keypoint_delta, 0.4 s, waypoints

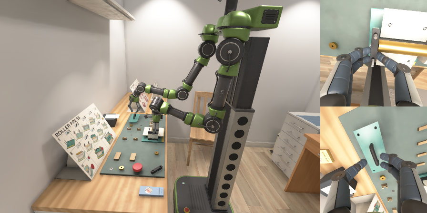R -214 561 1291, 0 100 0, 96 0 -28, 30, tips 0 -24 145, 12 23 146, -12 23 147. L -11 568 948, -2 100 -6, 4 6 100, 9, tips 0 13 144, 12 -13 146, -12 -13 146. Base. Camera 1510, 1 37 93, 100 -3 0

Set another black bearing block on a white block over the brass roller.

R500500500496500501504500499t500501500i500500500m500500500 L500498499500499505500499496t500502500i500498500m500498500 B500500500
